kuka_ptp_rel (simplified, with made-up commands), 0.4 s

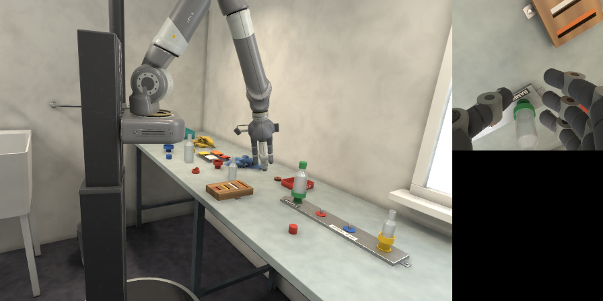R joints 16 22 10 136 2 13 -86, 482 -30 173, 21 5 -98, 32 94 12, 37, tips 0 -31 176, 30 28 178, 0 29 178, -30 28 178. Torso joints 860. Base. Camera 22 -997 482, 29 92 -25, 96 -28 7

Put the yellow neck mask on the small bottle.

PTP_REL {A1 -19.46, A2 -2.21, A3 -3.60, A4 4.06, A5 -8.82, A6 -2.68, A7 24.97}
SET_torso({t1 -1.6})
